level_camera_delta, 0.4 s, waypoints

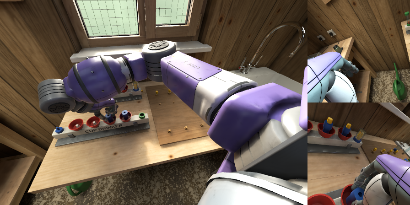R -199 378 307, 0 100 1, 56 -1 83, 18, tips 11 29 124, 25 60 125, 6 63 126, -10 43 55. L -476 134 -107, 0 100 0, 69 0 -72, 96, tips 15 12 123, 21 -106 124, 4 -106 125, -13 -107 122. Base. Head -44 44. Camera 474, 0 70 72, 100 0 0

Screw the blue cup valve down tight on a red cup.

R501481500499501500506t500498500i500504500m500504500r500500500 L501500500 B500500500
